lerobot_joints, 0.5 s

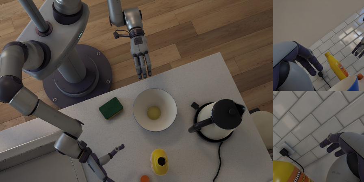R joints 14 31 99 -21 -31 78, 711 -385 1048, 76 61 -22, 62 -78 0, 106, tips 17 -27 128, 30 128 129, 6 130 129, -19 129 125. L joints -18 29 125 -34 -56 -2, 570 -24 1056, 57 -59 -57, -36 45 -82, 55, tips 17 -16 137, 26 -87 138, 6 -87 138, -15 -88 134. Camera 756 -375 2246, -13 22 -97, 86 51 0
{"right_j1.pos": 13.6, "right_j2.pos": 30.6, "right_j3.pos": 99.0, "right_j4.pos": -20.6, "right_j5.pos": -31.2, "right_j6.pos": 77.6, "right_grip.pos": 100, "right_thumb_x.pos": 16.8, "right_thumb_y.pos": -26.8, "right_thumb_z.pos": 127.7, "right_index_x.pos": 29.9, "right_index_y.pos": 128.2, "right_index_z.pos": 128.6, "right_middle_x.pos": 5.5, "right_middle_y.pos": 130.0, "right_middle_z.pos": 129.3, "right_ring_x.pos": -19.1, "right_ring_y.pos": 129.5, "right_ring_z.pos": 124.8, "left_j1.pos": -18.3, "left_j2.pos": 29.5, "left_j3.pos": 125.3, "left_j4.pos": -33.9, "left_j5.pos": -55.7, "left_j6.pos": -2.0, "left_grip.pos": 52, "left_thumb_x.pos": 16.6, "left_thumb_y.pos": -15.5, "left_thumb_z.pos": 136.6, "left_index_x.pos": 25.8, "left_index_y.pos": -87.1, "left_index_z.pos": 137.8, "left_middle_x.pos": 5.5, "left_middle_y.pos": -87.3, "left_middle_z.pos": 138.0, "left_ring_x.pos": -15.1, "left_ring_y.pos": -88.1, "left_ring_z.pos": 133.5}

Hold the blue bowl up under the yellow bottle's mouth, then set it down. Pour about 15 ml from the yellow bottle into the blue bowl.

{"done": true}
